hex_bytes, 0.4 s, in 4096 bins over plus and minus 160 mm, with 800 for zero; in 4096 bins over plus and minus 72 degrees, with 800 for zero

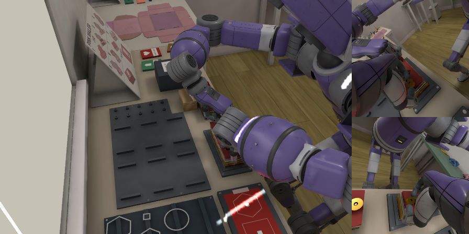R 92 665 770, 2 100 -1, 91 -3 -41, 13, tips 18 27 106, 17 67 108, 7 43 72, -10 40 65. L 116 667 641, 0 100 2, -7 2 -100, 12, tips 18 -28 107, 18 -66 108, 6 -44 73, -10 -40 65. Base. Camera 717, -4 63 77, 100 7 0

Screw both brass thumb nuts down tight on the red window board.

80B8177FA80080B433DE58008008008008008008007F680F80080080080D80E7FB7FA7EA432DF2800800800800800800800800800800800800800800800
